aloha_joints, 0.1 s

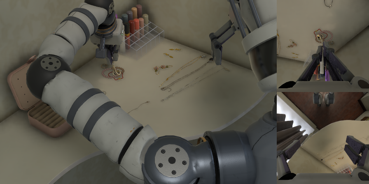R joints 153 14 92 89 128 100 -100, 343 -9 187, 0 0 -100, 0 100 0, 120. L joints 138 49 73 81 99 69 -165, 583 279 65, 40 -12 -91, 29 96 0, 2. Torso joints 366. Camera -478 330 773, 78 -9 -62, -13 -99 -2
[2.408, 0.847, 1.276, 1.418, 1.723, 1.211, -2.877, 0.01, 2.664, 0.240, 1.602, 1.558, 2.226, 1.752, -1.753, 1.00, 0.366]

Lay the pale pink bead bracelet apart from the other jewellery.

[2.411, 0.811, 1.283, 1.373, 1.733, 1.220, -2.887, 0.00, 2.664, 0.241, 1.602, 1.558, 2.226, 1.752, -1.753, 1.00, 0.366]
